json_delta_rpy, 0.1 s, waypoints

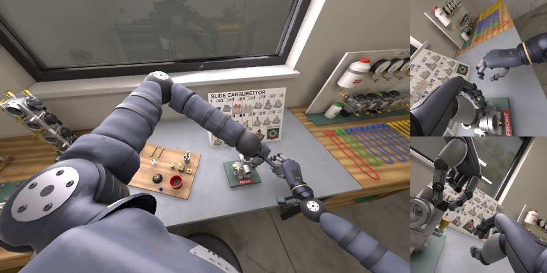R 566 -47 73, 50 51 -70, 63 34 70, 23, tips 15 28 124, 24 66 125, 6 66 126, -10 40 66, -21 39 60. L 486 24 127, 0 1 -100, -94 34 0, 10, tips 19 -34 124, 24 -60 125, 6 -58 124, -10 -40 62, -21 -40 56. Base. Head 32 48. Camera 117 43 631, 56 36 -74, 54 -84 0

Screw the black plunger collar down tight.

{"right": {"position": {"x": -0.1, "y": -0.2, "z": -0.9}, "grip": 0.25, "thumb": {"thumb_x": -0.5, "thumb_y": 0.2, "thumb_z": 0.0}, "index": {"index_x": -0.2, "index_y": 0.7, "index_z": -0.1}, "middle": {"middle_x": -0.7, "middle_y": 0.4, "middle_z": 0.4}, "ring": {"ring_x": 0.1, "ring_y": 0.0, "ring_z": -0.5}, "little": {"little_x": -0.4, "little_y": 0.0, "little_z": 0.1}}, "left": {"position": {"x": 0.7, "y": -1.3, "z": -0.1}, "rotation": {"roll": -0.2, "pitch": -0.2, "yaw": -12.9}, "grip": 0.00, "thumb": {"thumb_x": -4.0, "thumb_y": -17.5, "thumb_z": -6.5}, "index": {"index_x": -1.6, "index_y": 9.5, "index_z": -3.5}, "middle": {"middle_x": 0.0, "middle_y": 6.5, "middle_z": -3.0}, "ring": {"ring_x": 0.0, "ring_y": 0.1, "ring_z": -3.0}, "little": {"little_x": 0.4, "little_y": 0.3, "little_z": -1.4}}, "base": {"forward": 0.1, "left": 0.0, "turn_left": -0.1}, "head": {"pan": -0.7, "tilt": 0.0}}
